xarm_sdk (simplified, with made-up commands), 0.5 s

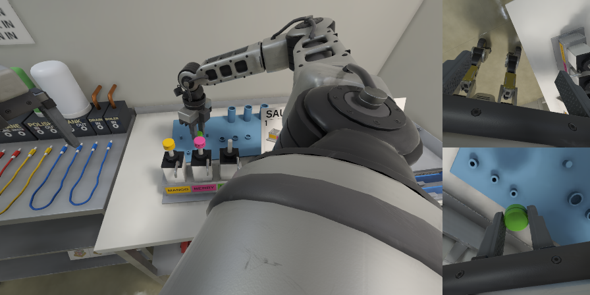R 389 -454 106, 1 0 -100, -5 -100 0, 29. L 396 -78 335, 0 0 -100, 0 -100 0, 110. Base. Head -61 46. Camera 80 -70 536, 34 -61 -72, -87 -49 0
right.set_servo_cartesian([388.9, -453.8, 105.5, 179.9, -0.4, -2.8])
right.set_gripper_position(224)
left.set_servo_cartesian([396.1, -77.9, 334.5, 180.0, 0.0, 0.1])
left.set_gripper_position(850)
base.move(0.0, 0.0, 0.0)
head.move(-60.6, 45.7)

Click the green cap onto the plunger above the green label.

right.set_servo_cartesian([309.1, -419.4, 184.5, 180.1, 0.0, -2.8])
right.set_gripper_position(4)
left.set_servo_cartesian([396.1, -77.9, 334.6, 180.0, 0.0, 0.1])
